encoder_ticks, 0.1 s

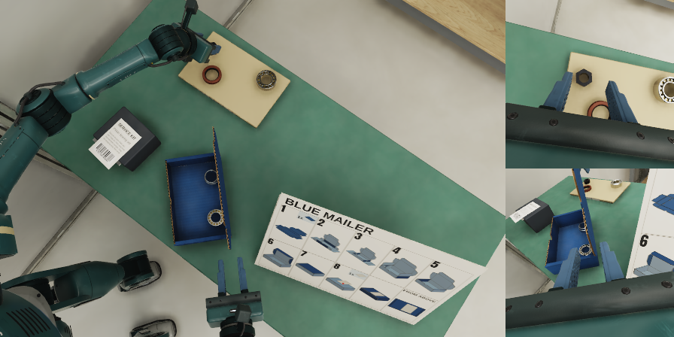R joints 39 27 -49 102 -98 49 -37, 462 50 161, 16 89 -42, 99 -17 0, 30. L joints 37 53 -20 61 -142 62 28, 567 620 84, 46 34 -82, 59 -81 0, 50. Torso joints 436. Base. Camera 512 52 1058, 7 21 -98, 95 -30 0
2486,2353,1488,3205,929,2611,1626,30,2464,2650,1817,2743,434,2752,2366,50,436,0,0,2048

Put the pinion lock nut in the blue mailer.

2486,2353,1489,3205,930,2611,1626,30,2476,2644,1813,2728,425,2750,2369,50,436,0,0,2048
